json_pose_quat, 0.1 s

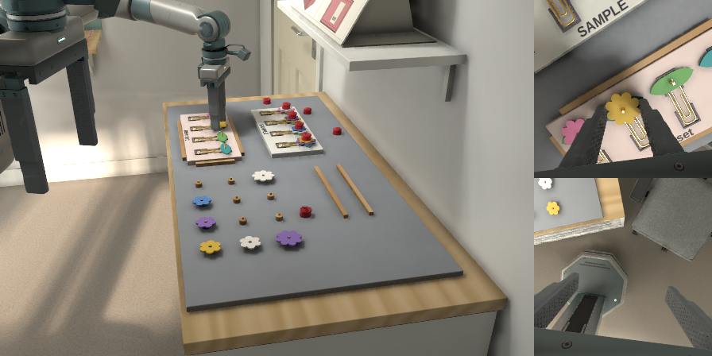R 396 -195 311, 0 0 -100, 0 -100 0, 128. L 397 610 44, 0 0 -100, -5 -100 0, 49. Base. Camera 753 -792 616, -14 88 -46, 99 15 -1
{"right": {"position": [0.396, -0.195, 0.311], "rotation": [0.000, 1.000, 0.000, -0.001], "gripper": 0.128}, "left": {"position": [0.397, 0.610, 0.044], "rotation": [0.000, 1.000, -0.023, 0.002], "gripper": 0.049}, "base": [0.000, 0.000, 0.000]}

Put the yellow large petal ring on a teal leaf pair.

{"right": {"position": [0.396, -0.194, 0.311]}, "left": {"rotation": [0.001, 1.000, -0.023, 0.001], "gripper": 0.059}}
